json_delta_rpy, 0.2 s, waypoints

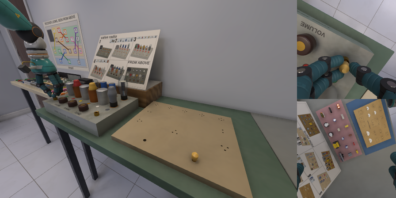R 297 -365 333, 0 1 -100, 0 100 1, 126, tips 0 -75 146, 12 74 147, -12 74 147. L 152 695 70, 1 0 -100, -71 71 0, 6, tips 0 12 146, 12 -12 147, -12 -11 147. Base. Head 49 23. Camera 169 69 236, 61 69 -39, 75 -66 0

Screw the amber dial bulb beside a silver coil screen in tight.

{"right": {"position": {"x": 0.0, "y": 0.2, "z": 0.1}}, "left": {"position": {"x": 1.3, "y": 1.5, "z": 0.0}, "rotation": {"roll": 0.2, "pitch": 0.4, "yaw": -26.0}, "grip": 0.00, "thumb": {"thumb_x": 0.0, "thumb_y": -14.6, "thumb_z": -6.7}, "index": {"index_x": 0.0, "index_y": 10.9, "index_z": -3.5}, "middle": {"middle_x": 0.0, "middle_y": 7.5, "middle_z": -3.5}}}
